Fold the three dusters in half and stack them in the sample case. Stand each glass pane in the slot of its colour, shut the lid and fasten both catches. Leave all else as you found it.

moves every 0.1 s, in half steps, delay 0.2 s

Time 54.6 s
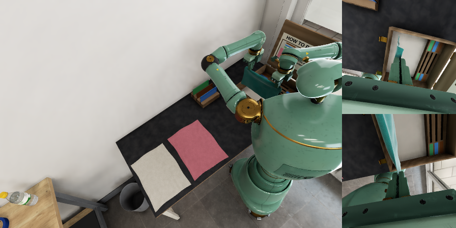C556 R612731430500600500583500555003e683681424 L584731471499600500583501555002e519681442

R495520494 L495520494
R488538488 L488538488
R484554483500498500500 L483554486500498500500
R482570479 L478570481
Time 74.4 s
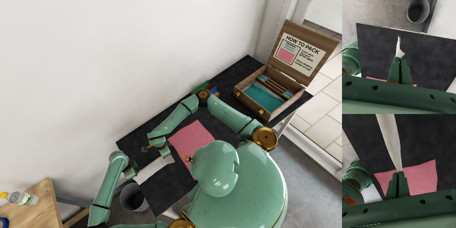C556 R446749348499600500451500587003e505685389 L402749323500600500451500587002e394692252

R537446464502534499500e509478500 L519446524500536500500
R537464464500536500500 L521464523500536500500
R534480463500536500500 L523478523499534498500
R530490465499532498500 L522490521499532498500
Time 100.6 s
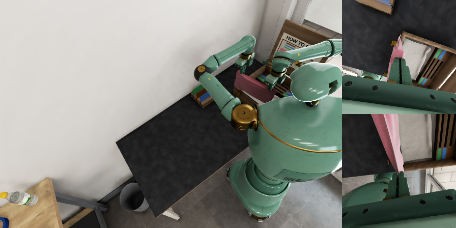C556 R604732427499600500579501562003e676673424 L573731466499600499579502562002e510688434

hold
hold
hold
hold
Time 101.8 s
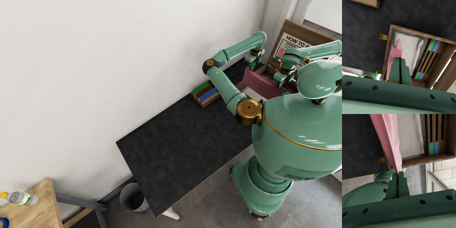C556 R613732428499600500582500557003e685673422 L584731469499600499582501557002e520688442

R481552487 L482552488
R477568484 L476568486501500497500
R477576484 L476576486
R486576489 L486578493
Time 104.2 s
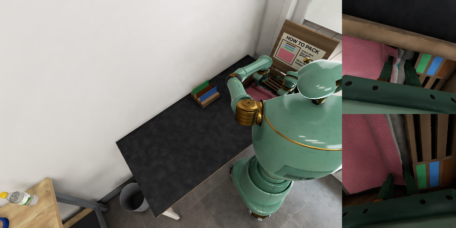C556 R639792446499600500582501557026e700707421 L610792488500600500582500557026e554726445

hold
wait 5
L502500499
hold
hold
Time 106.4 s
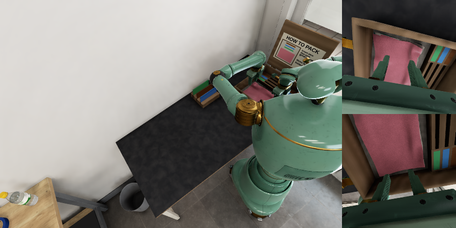C556 R623772436500600500582500557042e693696424 L593769476501600501582499557043e530715444

R470408476 L443450486496482502500
R478406481 L438472495498474501500
R490402487499500498500 L435490501498468501500
R499398492 L434500503498464501500
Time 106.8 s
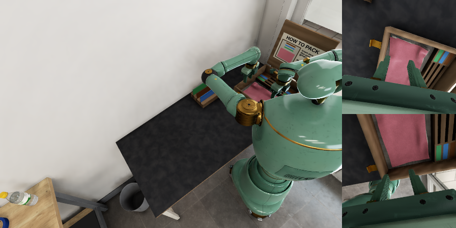C556 R615753430499600500582500557045e687686425 L581756472500600501577499564040e518706441

R504398494 L435506507498462501500
R504398494 L433508508500462500497
R504398494 L433508508500462500500
R504400494 L433506506500462500500
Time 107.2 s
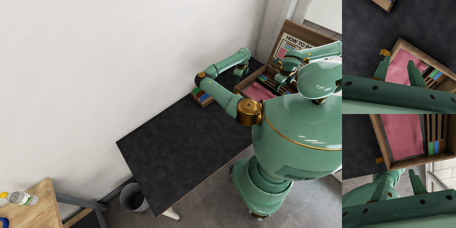C556 R615732428500600500582500557045e687673421 L567757472500600500557500582038e508704435

R506410495 L435506507501462502500
R505422496 L435506507501462502497
R503444497 L435508507500462500500
R501464497 L432508509500462500500
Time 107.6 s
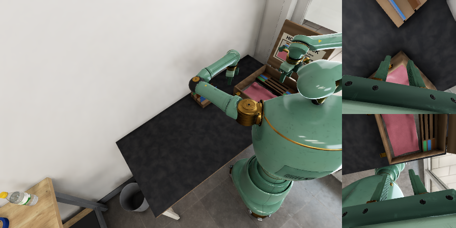C556 R616712427500600500582500557045e687661416 L553758474500600500532500595035e499704428

R500484500 L433506508498462501500
L435506507498462501500
R502500499 L435506507501462502500
L433506506501462502497
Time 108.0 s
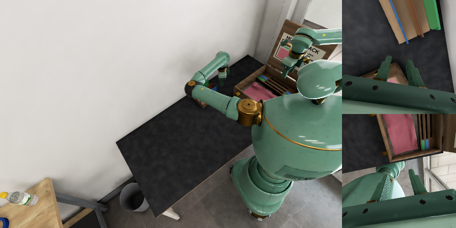C556 R616705427500600500582500557045e687656413 L539760475501600500504500600034e493703421

L433506506500462500500
L435508507500462500500
L435508507501462502500
L435506507501462502500
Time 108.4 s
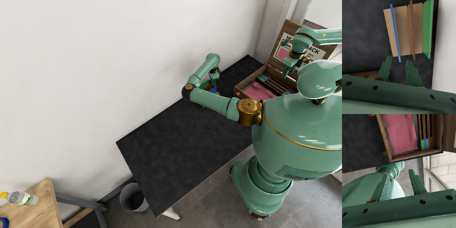C556 R616705427500600500582500557045e687656413 L525762476501600500476500597031e489703415

L440504507500466500500
L450504505500470500500
L464504503501478502500
L477502503501488502500
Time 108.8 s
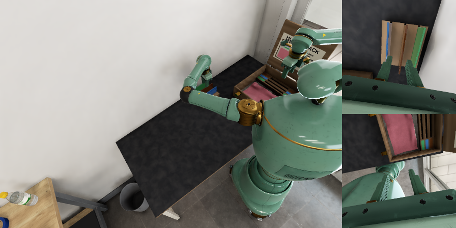C556 R616705427500600500582500557045e687656413 L511763478501600500451501587031e486702411

hold
L497498499500498500500
hold
hold
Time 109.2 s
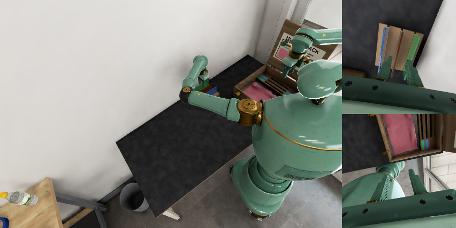C556 R616705427500600500582500557045e687656413 L507764478500600500444500583031e486702410

hold
hold
hold
R502500499
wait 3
L504510498
L505522496
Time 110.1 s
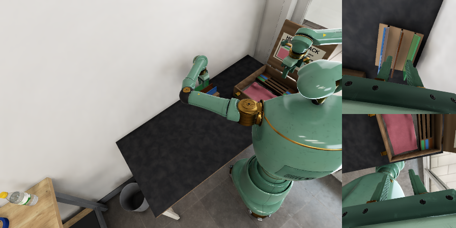C556 R616705427500600500582500557045e687656413 L507764478500600500444500583031e486702410

L506536495
L506542495
L505542496
L501534497
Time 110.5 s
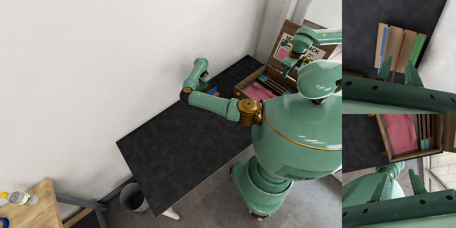C556 R616705427500600500582500557045e687656413 L508769477500600500444500583031e486704410

L501526497
L500516500
L500508500
hold
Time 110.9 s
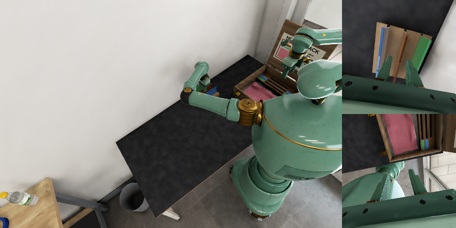C556 R616705427500600500582500557045e687656413 L509776477500600500444500583031e486706411

hold
hold
L501498497500500500468
hold
hold
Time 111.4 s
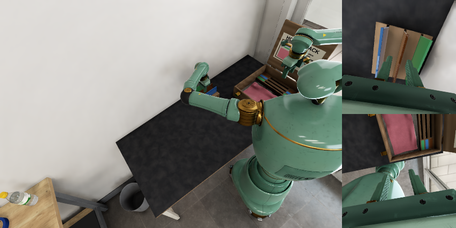C556 R616705427500600500582500557045e687656413 L509777477500600500444500583031e486706411

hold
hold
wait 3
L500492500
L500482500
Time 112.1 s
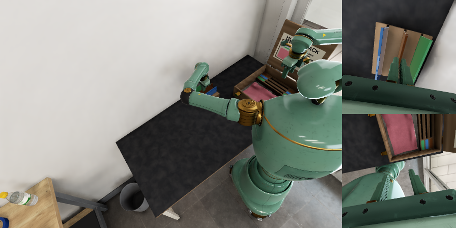C556 R616705427500600500582500557045e687656413 L509777477500600500444500583004e486706411

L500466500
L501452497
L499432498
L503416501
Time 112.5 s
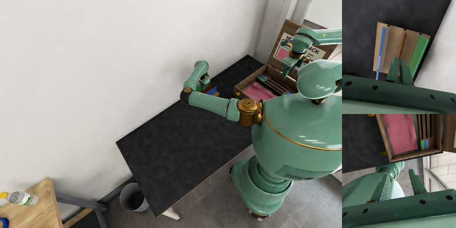C556 R616705427500600500582500557045e687656413 L508772477500600500444500583005e486705410

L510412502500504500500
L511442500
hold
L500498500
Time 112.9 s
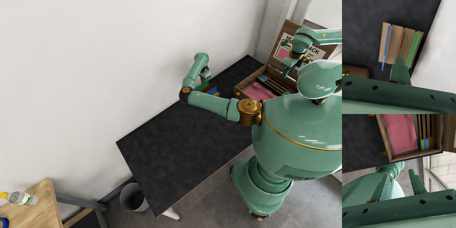C556 R616705427500600500582500557045e687656413 L510756477500600501445500584000e485701409

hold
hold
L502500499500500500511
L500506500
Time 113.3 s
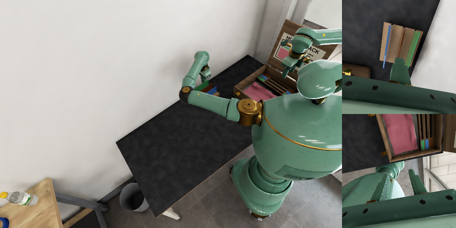C556 R616705427500600500582500557045e687656413 L510755477500600500446500584000e485701410

L497516499500500500512
L497530499500498500500
L497540499500498500508
L497544499500498500500
